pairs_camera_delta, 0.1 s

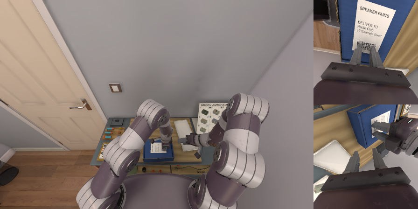R 175 256 719, -57 33 75, -81 -40 -43, 40. L 56 311 769, 0 71 70, -5 -70 71, 27. Base. Camera 858, 0 -72 -70

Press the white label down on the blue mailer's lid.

R: position x=-2 y=-1 z=+1 | L: position x=-1 y=+3 z=+2 rotation rx=-0.4 ry=-0.1 rz=+0.0 grip=+1 | base forward=+0 left=+0 turn_left=+0.0
